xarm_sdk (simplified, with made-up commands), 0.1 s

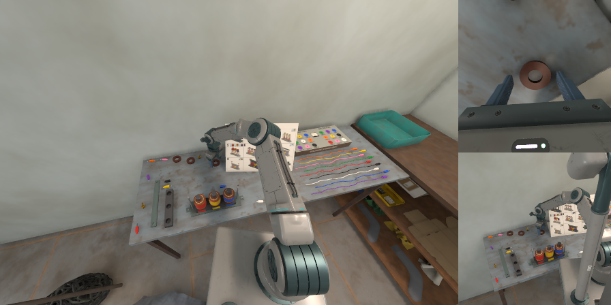R 604 310 23, 0 0 -100, 90 -44 0, 74. Base. Head 6 49. Camera 2 158 810, 66 7 -75, 10 -99 0
arm.set_servo_cartesian([604.4, 309.9, 23.5, 179.8, -0.2, 63.8])
arm.set_gripper_position(572)
base.move(0.0, 0.0, 0.0)
head.move(5.8, 48.7)

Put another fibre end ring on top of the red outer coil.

arm.set_servo_cartesian([604.4, 310.0, 14.3, 179.7, -0.3, 63.8])
base.move(-0.1, 0.0, 0.0)
head.move(5.9, 48.7)
